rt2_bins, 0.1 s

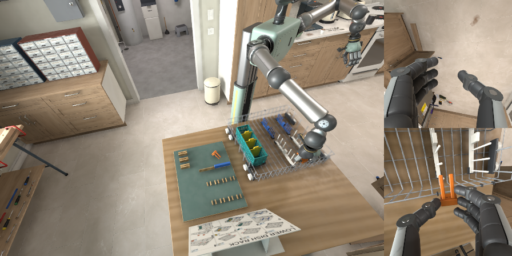R 639 -489 156, 5 27 -96, 46 84 27, 27, tips 0 -21 145, 23 20 146, 0 24 147, -23 17 145. L 471 342 300, 28 1 -96, -73 64 -21, 35, tips 0 27 145, 23 -26 146, 0 -26 146, -23 -26 147. Base. Camera 664 -1205 1014, -55 37 -75, 65 76 -10

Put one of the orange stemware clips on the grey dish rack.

0 127 129 124 128 128 128 229 128 127 129 128 128 128 128 128 128 128 128 128 128 128 128 128 128 128 183 128 128 128 128 128 128 128 128 128 128 128 128 128 128 128
